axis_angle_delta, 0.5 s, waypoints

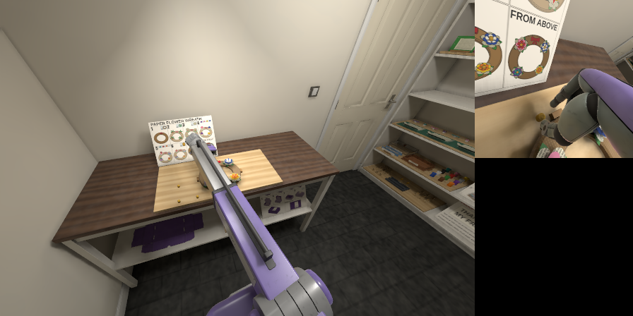R 893 -13 63, 0 0 -100, 50 -87 0, 10, tips 15 27 122, 15 68 123, 6 36 87, -9 31 78, -19 32 70. Base. Camera 36 138 735, 72 -30 -62, -38 -92 0

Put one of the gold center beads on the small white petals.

position: 0.0 -0.1 -2.6; thumb: 0.0 0.0 0.0; index: 0.0 0.0 0.0; middle: 0.0 0.0 0.0; ring: -0.1 0.0 0.0; little: 0.0 0.0 0.0
base: 0.0 0.0 0.0
